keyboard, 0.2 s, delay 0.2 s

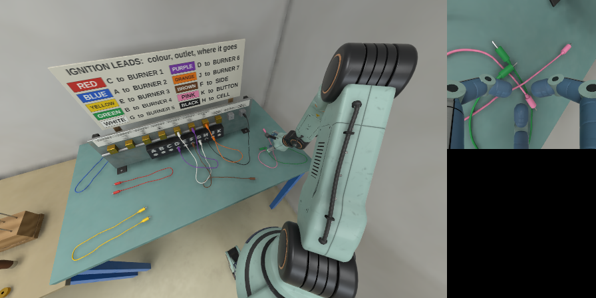R 281 651 553, -14 82 56, 74 -28 60, 26, tips 0 -21 133, 18 11 132, -18 10 132. Base. Camera 1547, 0 78 62, 100 0 0

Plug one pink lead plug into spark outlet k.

> f15 s6 k1
